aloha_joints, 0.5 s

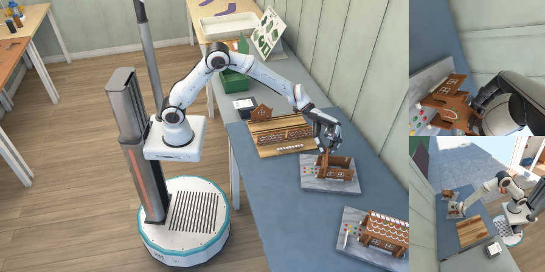R joints -7 34 93 108 -46 -118, 783 -105 160, 5 -75 -66, 100 6 1, 4, tips 21 51 176, 33 77 178, 9 75 178, -14 61 79, -31 60 72. Torso joints 541. Base. Camera 441 -1157 1218, -15 72 -68, 99 13 -8
[-0.114, 0.586, 1.629, 1.892, -0.805, -2.067, 0.03, 0.021, 0.051, 0.176, 0.033, 0.077, 0.178, 0.009, 0.075, 0.178, -0.014, 0.061, 0.079, -0.031, 0.060, 0.072, 0.541, 0.000, 0.000, 0.000]

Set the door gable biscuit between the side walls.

[-0.113, 0.605, 1.634, 1.861, -0.802, -2.030, 0.00, 0.022, 0.061, 0.173, 0.033, 0.073, 0.177, 0.009, 0.069, 0.175, -0.014, 0.061, 0.079, -0.031, 0.060, 0.073, 0.541, 0.000, 0.000, 0.000]
